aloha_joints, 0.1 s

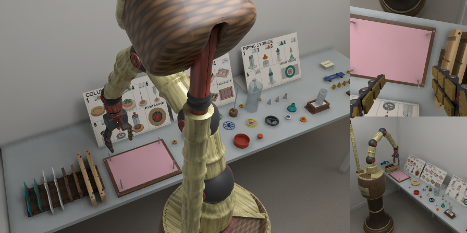R joints 8 20 31 95 -1 35 6, 570 -78 215, -1 -1 -100, 23 97 -1, 90. Torso joints 423. Base. Camera -242 515 1317, 46 -55 -69, -77 -64 0
[0.140, 0.342, 0.550, 1.652, -0.017, 0.604, 0.105, 0.68, 0.423, 0.000, 0.000, 0.000]

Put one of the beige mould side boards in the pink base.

[0.041, 0.425, 0.551, 1.579, -0.001, 0.579, 0.288, 0.38, 0.423, 0.000, 0.000, 0.000]
